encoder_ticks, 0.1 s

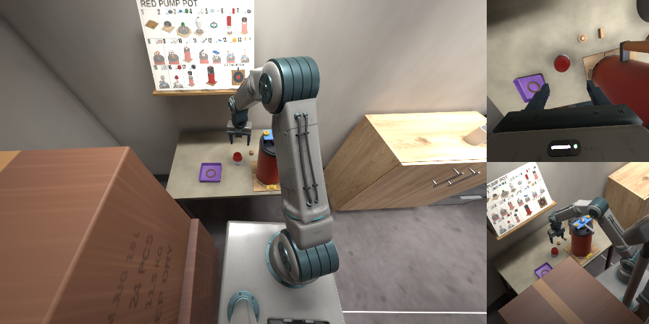R joints -16 38 7 97 -6 46 30, 563 191 896, 0 0 -100, -8 -100 0, 74. Torso joints 510. Base. Head 2 54. Camera -4 153 1512, 58 2 -81, 4 -100 0
1865,2481,2123,3147,1984,2571,2385,74,510,0,0,2048,2073,2666

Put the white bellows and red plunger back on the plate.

1864,2551,2133,3125,1963,2522,2336,74,510,0,0,2048,2072,2666
